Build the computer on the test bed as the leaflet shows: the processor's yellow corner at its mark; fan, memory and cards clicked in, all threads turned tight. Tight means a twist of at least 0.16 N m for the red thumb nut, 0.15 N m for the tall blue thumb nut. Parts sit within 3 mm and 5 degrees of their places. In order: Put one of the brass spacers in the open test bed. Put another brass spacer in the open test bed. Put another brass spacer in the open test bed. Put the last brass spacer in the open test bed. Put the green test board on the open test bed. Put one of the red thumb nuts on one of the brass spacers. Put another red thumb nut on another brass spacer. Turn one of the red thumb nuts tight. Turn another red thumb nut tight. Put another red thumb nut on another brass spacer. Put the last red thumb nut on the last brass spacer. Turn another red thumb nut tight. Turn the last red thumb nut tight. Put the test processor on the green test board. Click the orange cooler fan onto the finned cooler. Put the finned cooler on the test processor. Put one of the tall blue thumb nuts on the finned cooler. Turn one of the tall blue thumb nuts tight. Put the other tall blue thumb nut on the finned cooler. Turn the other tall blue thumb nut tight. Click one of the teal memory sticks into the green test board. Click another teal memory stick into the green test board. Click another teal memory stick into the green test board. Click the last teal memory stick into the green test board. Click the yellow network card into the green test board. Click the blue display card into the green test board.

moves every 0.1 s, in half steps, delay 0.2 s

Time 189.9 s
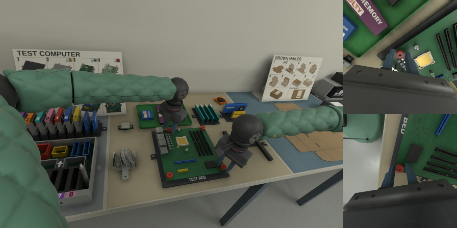C539 R569636341500600500426500567029e692576361 L516635383500600500586500450028e413555314

R499498497500386500500 L499498497500396500500
R499498497500386500500e495484504 L501498498502394501500e503504506
R499498497500386500500 L499500497500394500500
R498496499500388500500 L499496497500396500500e504506505
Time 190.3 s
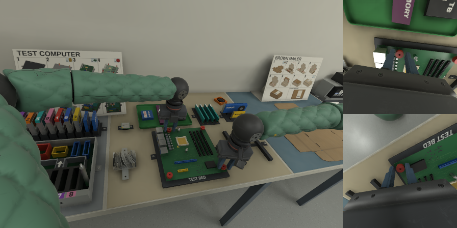C539 R569636340500600500400500492028e692572362 L516635383500600500597500523028e413555314

R499498497500388500500 L499496497500394500500
R499496497500386500500e496490503 L501496498502394501500e508506506
R499496497500384500500 L499498497500394500500
R499496497500386500500e498484504 L499496497500394500500e506506506
